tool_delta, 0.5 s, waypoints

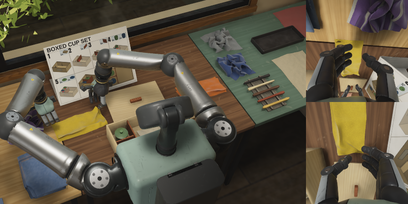R -183 1467 1153, -16 98 -9, -48 0 88, 24, tips 0 -22 145, 23 20 147, 0 20 147, -23 20 147. L -389 1465 1058, 14 99 8, -43 -1 90, 25, tips 0 22 145, 23 -20 147, 0 -20 147, -23 -20 146. Base. Camera 1554, 4 78 62, 100 -5 0

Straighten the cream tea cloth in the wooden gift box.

R501499480500500500501t500499500i500500500m500500500r500500500 L498500482500501500499t500500500i500499500m500500500r500500501 B500500500
